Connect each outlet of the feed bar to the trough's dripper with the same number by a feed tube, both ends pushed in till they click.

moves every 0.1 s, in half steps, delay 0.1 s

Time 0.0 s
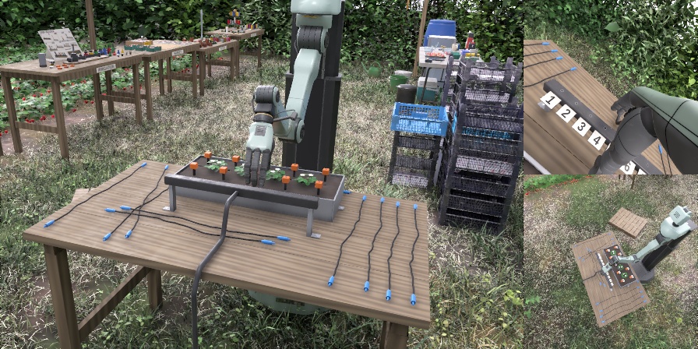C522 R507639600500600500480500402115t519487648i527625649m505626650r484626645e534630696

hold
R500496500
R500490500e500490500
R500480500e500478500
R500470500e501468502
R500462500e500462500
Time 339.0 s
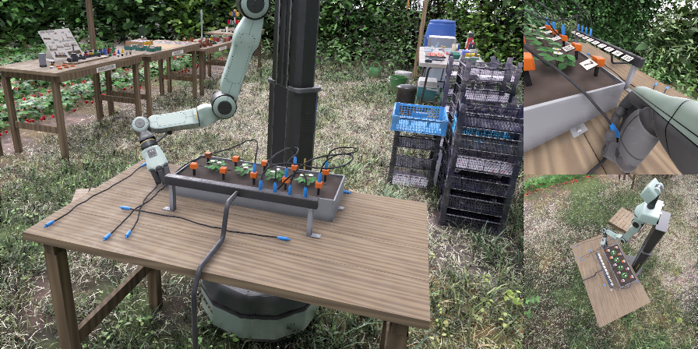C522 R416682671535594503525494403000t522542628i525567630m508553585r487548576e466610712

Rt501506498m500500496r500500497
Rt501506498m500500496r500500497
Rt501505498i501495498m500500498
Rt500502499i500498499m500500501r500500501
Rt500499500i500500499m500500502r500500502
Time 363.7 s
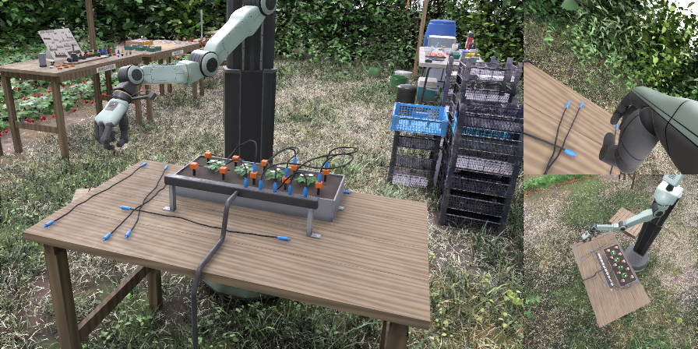C522 R381628618498600495461495408009t522536628i523577631m508552589r487549580e445570716

hold
hold
hold
hold
B500500500
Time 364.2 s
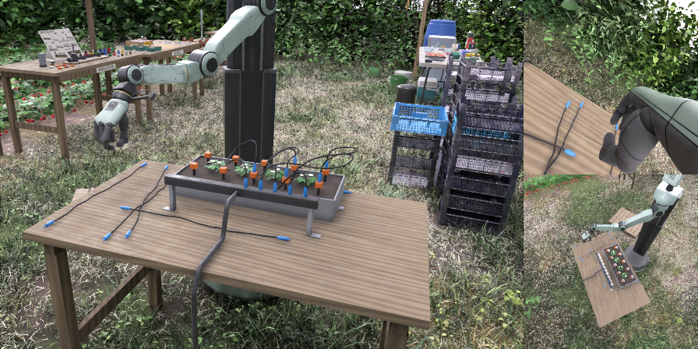C522 R381628618498600495461495408009t522536628i523577631m508552589r487548580e445570716

R500506500e500506500
R501516502e500518500
R500528500e500530500
R500540500e500538500
R500548500e500540500
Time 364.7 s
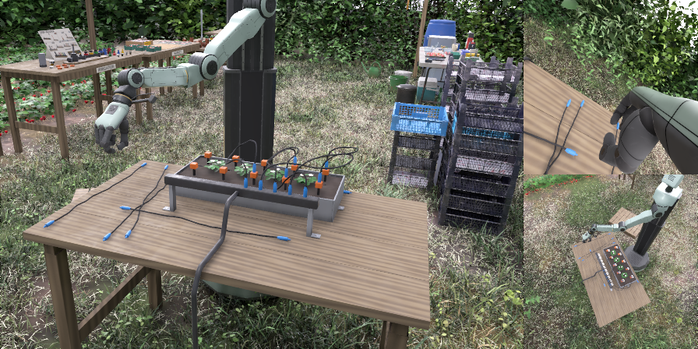C522 R381632618498600495461495408009t522536628i523577631m508552589r487548580e445573716

R500550500e500540500
R500546500e500540500
R500536500e500540500
R500536500e500540500
R500540500e500540500
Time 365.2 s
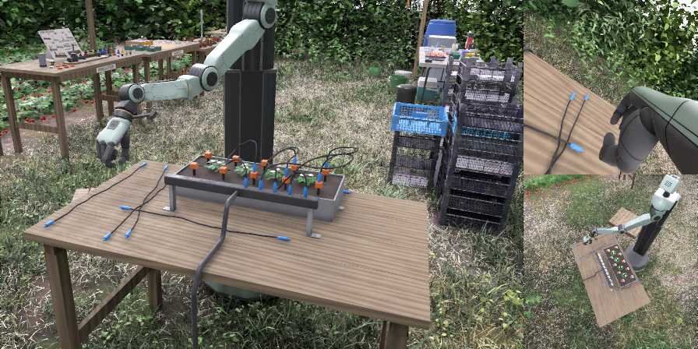C522 R381645618499600495461495408009t522536628i523577631m508552589r487548580e445584716

R500540500e500540500
R500538500e500540500
R500538500e500540500
R502538499e500542500
R502540499e500542500
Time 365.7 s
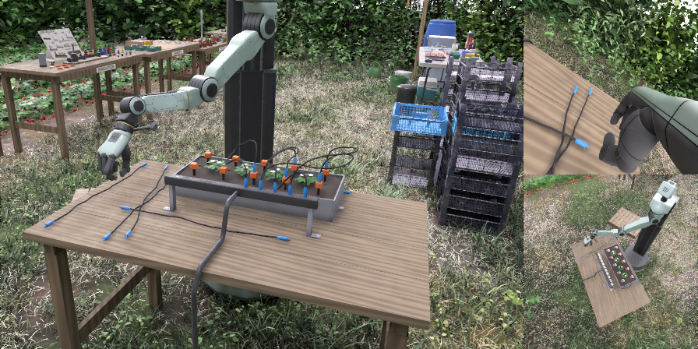C522 R381656618498600495461495408009t522536628i523577631m508552589r487548580e445596716

R500542500e500542500
R500542500e500542500
R500540500e500542500
R500532500e501542502
R500520500e501536502
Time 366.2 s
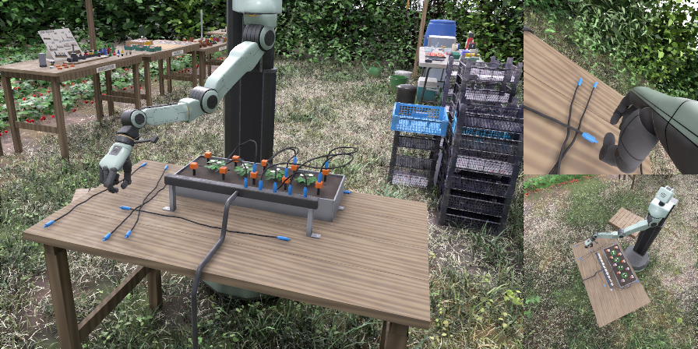C522 R381668618499600495461495408009t522536628i523577631m508552589r487548580e445607716

R501510502
R501502502
hold
hold
hold
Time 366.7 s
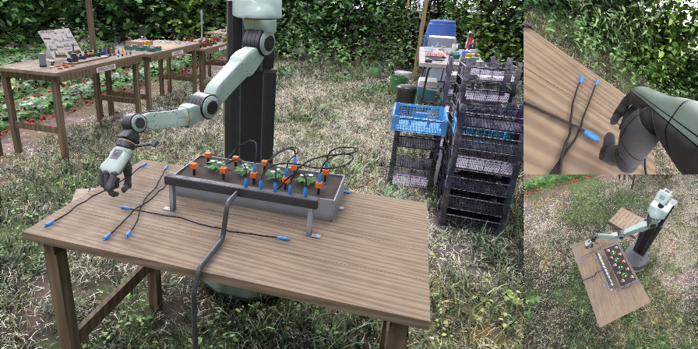C522 R381670618498600495461495408009t522536628i523577631m508552589r487548580e445612716

R493486505502506499500
R487474511501510497500
R487490511500504500500
R490516508499498503500
R494516502
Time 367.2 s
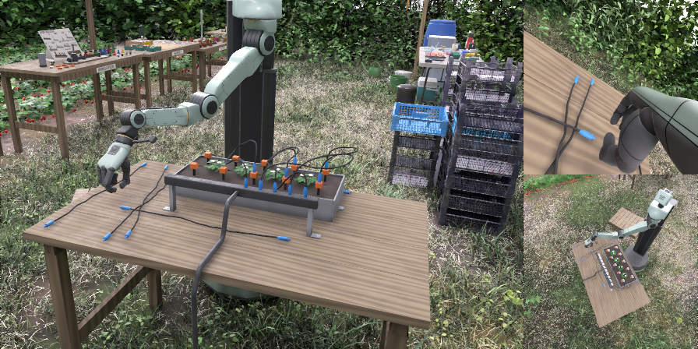C522 R379667620499600496457495410009t522536628i523577631m508552589r487548580e445612716

R498506501
hold
hold
hold
R514522493500498500500
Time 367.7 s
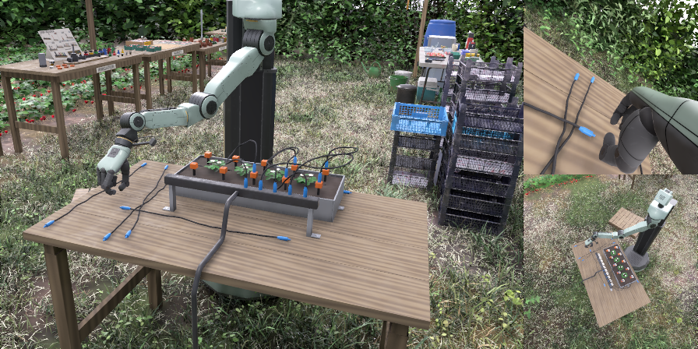C522 R378669620498600495458494409009t522536628i523577631m508552589r487548580e444612717

R529542486502496499500
R534554482502496499500
R530552483500496500500
R520544491
R506530498
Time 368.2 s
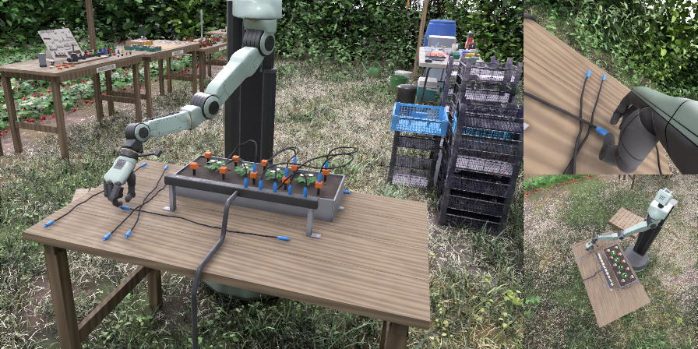C522 R384679617499600496460496408009t522536628i523577631m508552589r487548580e447612715

R500518500
R500512500
R500506500
hold
hold
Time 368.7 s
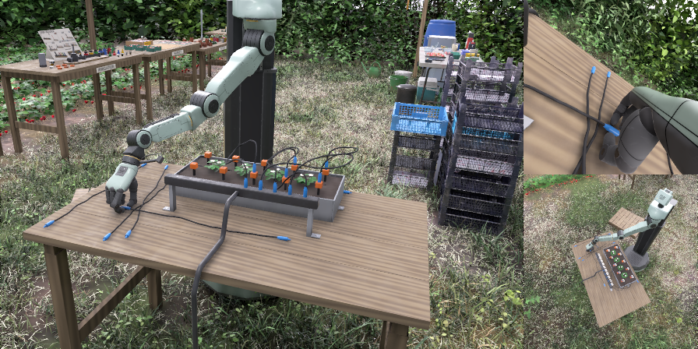C522 R385685616499600495461495408009t522536628i523577630m508552589r487548580e446610714

Rt500501501i500498500
Rt500504500i501495500
hold
Ri501495500
Ri500495500
Rt500501501
Rt500502501i500496501
